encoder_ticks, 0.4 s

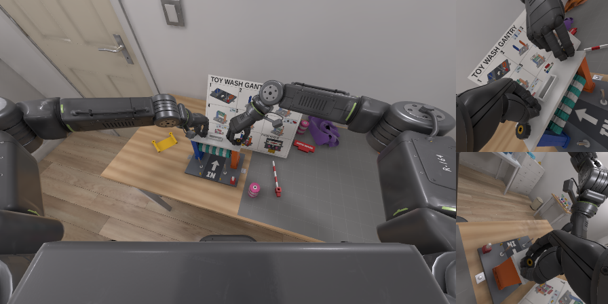R joints 82 35 -92 94 113 -59 -54, 466 -35 178, -2 1 -100, -25 97 2, 19, tips 13 22 104, 19 54 105, 5 54 105, -9 36 47, -18 35 43. L joints 92 47 -107 114 60 -44 41, 502 101 169, 0 1 -100, -78 62 0, 0, tips 12 -36 104, 20 -41 105, 5 -42 105, -8 -36 47, -18 -35 43. Torso joints 745. Base. Head 0 56. Camera 120 1 623, 55 0 -83, 1 -100 0
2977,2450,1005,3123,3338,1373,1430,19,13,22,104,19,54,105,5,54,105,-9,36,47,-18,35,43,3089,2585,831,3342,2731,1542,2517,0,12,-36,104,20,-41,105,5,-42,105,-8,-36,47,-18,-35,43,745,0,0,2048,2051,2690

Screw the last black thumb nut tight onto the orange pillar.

2972,2448,1006,3114,3338,1372,1422,4,14,34,101,18,47,103,5,47,103,-9,35,47,-18,35,43,3077,2580,827,3331,2720,1551,2519,0,14,-48,100,19,-38,103,5,-37,103,-8,-36,46,-18,-34,43,744,0,0,2048,2052,2690
